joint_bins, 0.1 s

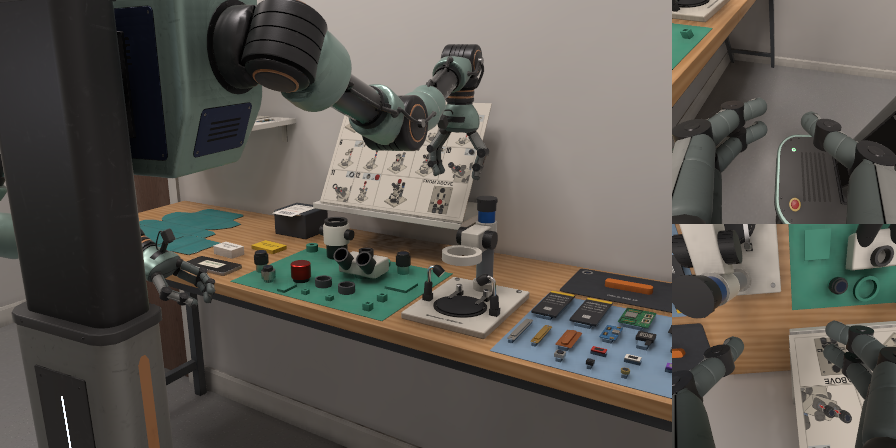R joints 60 5 53 5 -112 -85, 669 -280 261, 2 3 -100, 14 99 3, 72, tips 0 -45 145, 12 44 146, -12 44 146. L joints -36 17 115 77 -79 -8, 218 92 66, 0 -88 -47, -100 0 0, 30, tips 0 24 145, 12 -23 146, -12 -23 146. Torso joints 769. Base. Camera -658 -723 532, 84 48 -27, 49 -87 -3

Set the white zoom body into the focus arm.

128 128 128 128 128 128 145 128 128 128 128 128 128 128 128 128 128 128 128 128 128 128 61 128 128 128 128 128 128 128 128 128 128 132 153 128
